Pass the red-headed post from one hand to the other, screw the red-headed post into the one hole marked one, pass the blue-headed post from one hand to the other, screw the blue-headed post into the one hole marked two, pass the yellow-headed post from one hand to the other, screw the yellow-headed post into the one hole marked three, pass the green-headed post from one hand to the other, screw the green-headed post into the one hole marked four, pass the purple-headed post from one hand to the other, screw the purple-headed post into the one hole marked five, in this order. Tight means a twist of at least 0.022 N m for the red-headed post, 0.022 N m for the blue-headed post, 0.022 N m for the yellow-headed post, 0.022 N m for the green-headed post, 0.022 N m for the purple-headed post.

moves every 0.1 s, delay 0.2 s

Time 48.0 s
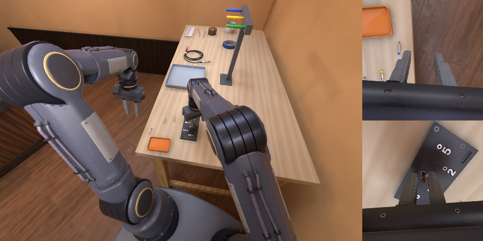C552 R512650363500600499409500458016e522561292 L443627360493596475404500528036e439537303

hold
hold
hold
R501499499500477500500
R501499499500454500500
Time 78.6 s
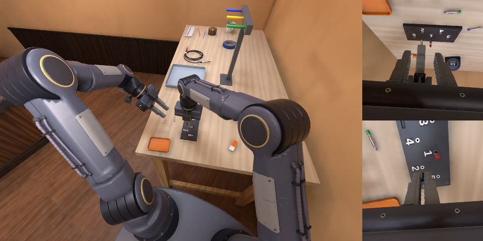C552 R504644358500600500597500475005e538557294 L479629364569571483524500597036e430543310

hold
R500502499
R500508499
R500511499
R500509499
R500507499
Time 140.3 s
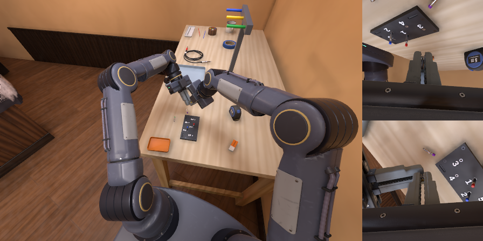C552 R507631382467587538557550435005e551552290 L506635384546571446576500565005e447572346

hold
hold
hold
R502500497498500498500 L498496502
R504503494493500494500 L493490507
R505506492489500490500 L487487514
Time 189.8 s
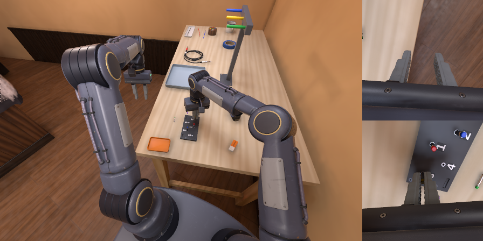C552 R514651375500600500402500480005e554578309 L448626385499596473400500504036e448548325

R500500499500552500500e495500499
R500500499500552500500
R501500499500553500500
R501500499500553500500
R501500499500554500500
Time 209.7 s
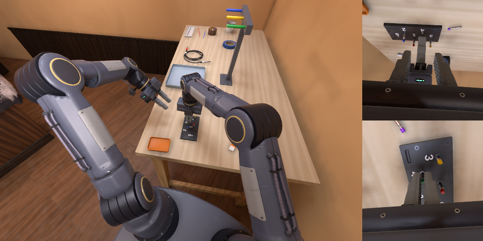C552 R506650370500600500596500472005e535568302 L480629377568571483525500597036e427550319

R500500499501553499500 L479497511510507506500
R500500499500553500500 L486499512513509507500
R500500499500552500500 L489500511513510508500
R500500499501553500500 L491500511514510509500
R500500499501552500500 L491499512514510510500
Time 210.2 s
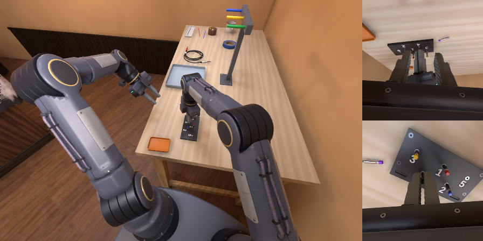C552 R506650370500600500530500405005e530567300 L466627384560579488536487592036e425551318

R500500499500552500500 L490499511513511510500
R500500500500553500500 L490500511512511510500
R500500499500553499500 L490499512512511510500
R500500500500550499500 L489499512512512510500
R500498500501531500500 L490499512511512511500
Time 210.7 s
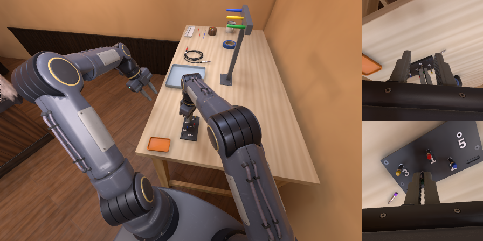C552 R506650370500600500437500423005e524568298 L461627390543590498557475578036e427549317

R500495500 L490499511510512511500
L490498511510512511500
L490498511510512511500
L490498511509512512500
L490498510508511512500
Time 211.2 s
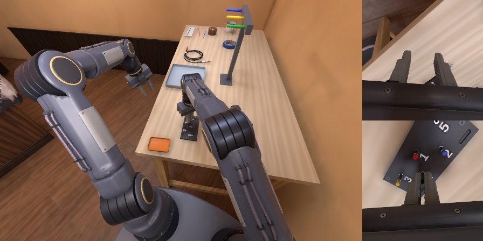C552 R506650370500600500413500451005e521568297 L455627397525597509578475557036e429548317

L494498506505507507500
L498499501502503502500
hold
hold
R500494500
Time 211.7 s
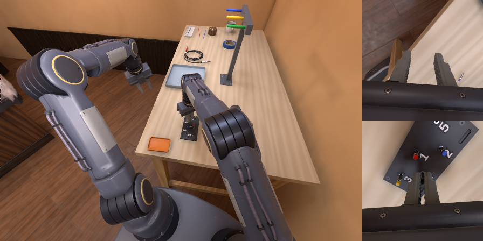C552 R506650370500600500413500451005e521568297 L451627401514598515588481544036e430548318

R500493500
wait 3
R500493500500500500500
hold
hold
R500499499500500500500
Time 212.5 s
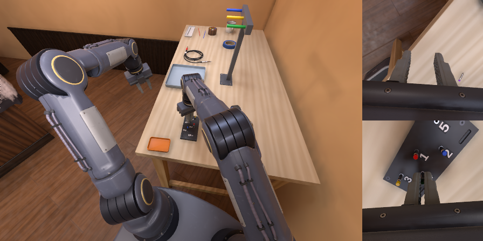C552 R506650370500600499413500451005e521568297 L451627401514598515588481544036e430548317

hold
L501499499
hold
hold
hold
hold
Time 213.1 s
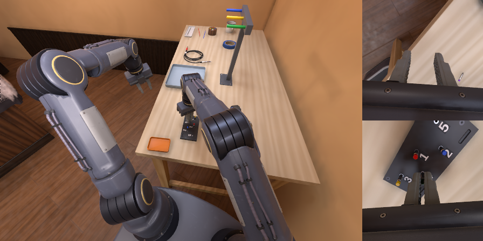C552 R506650370501600499413500451005e521569297 L451627401514598515588481544036e430548318

hold
R500499499500500500511 L500499500501500501500
L496498504503505506500
L491498509505510511500
L490498511507512513500
R502500498501496500500 L490498511506512512500
R502500498501477501500 L493497508504510510500
R500499499500457501500 L495498505503506507500
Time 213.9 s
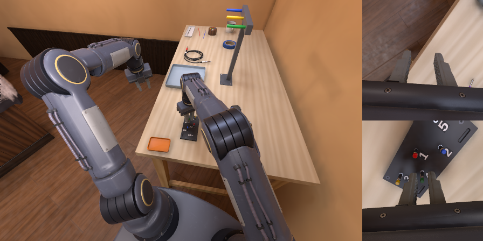C552 R506650370501600499413500452016e521569297 L448627405503598521594491532036e432548318

R501499499500448500500 L498498502502503503500
R501499499501447500500 L500498500501501501500
R500499499500447500500
R501499499500445500500
R500500498500446500500 L500499498
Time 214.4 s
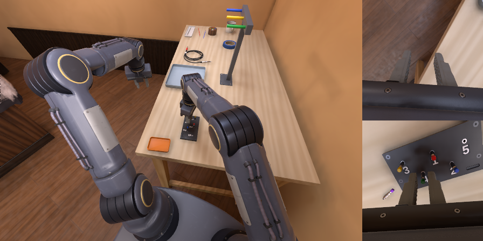C552 R506650370500600500467500406016e525567298 L446626408495597525598500521036e433548319

R501499498500447500500 L500499498
R500499498500446500500
R501499499500447500500
R500499499500446500500
R501499499500447500500
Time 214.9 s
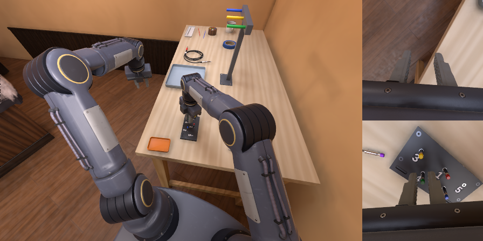C552 R506650370500600500563500423016e532567300 L446626408495597525598500521036e433548319

R500499499500446500500
R501499499500446500500
R500499498500447500500
R500499498500447500500
R500499499500447500500
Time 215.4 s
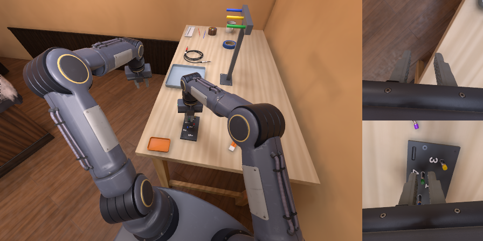C552 R506650370500600500599500513016e538568302 L446626408495597525598500521036e433548319

R501500499500447500500
R501499499500446500500
R501499499500446500500
R500499499500447500500
R500500499500446500500
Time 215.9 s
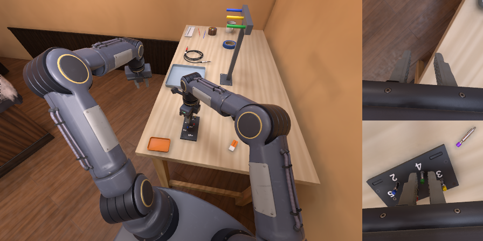C552 R506650370500600500542500591016e543570304 L446626408495597525598500521036e433548319

R500499498500446500500
R501499498500446500500
R501499499500446500500
R500500499500446500500
R500499499500446500500
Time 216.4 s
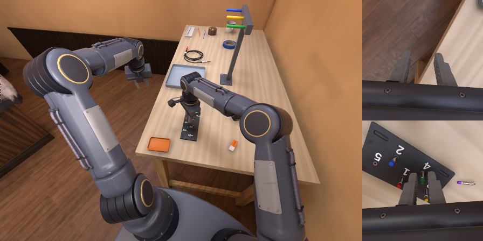C552 R506650370500600499445501584016e547573306 L446626408495597525598500521036e433548319

R500499499500446501500
R501499499500447501500
R501500499501450500500
R500499498501468500500
hold
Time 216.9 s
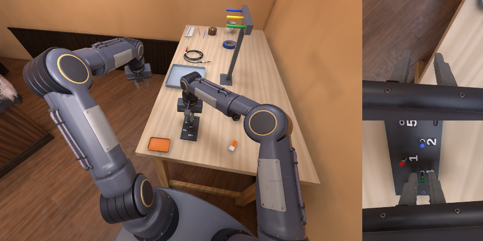C552 R506650370500600499400500498016e551576308 L446626408495597525598500521036e433548319

R501499499
R501500499500500500484
hold
hold
hold
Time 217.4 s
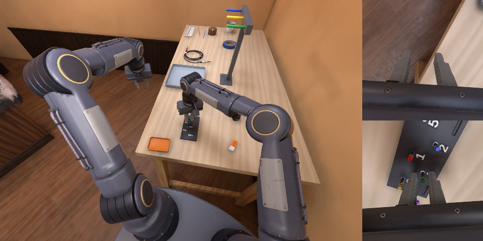C552 R506650370500600500405500470016e552577308 L446626408495597525598500522036e433548319

hold
hold
R501499499500504500500
R501499499500523500500
R501499499500543500500
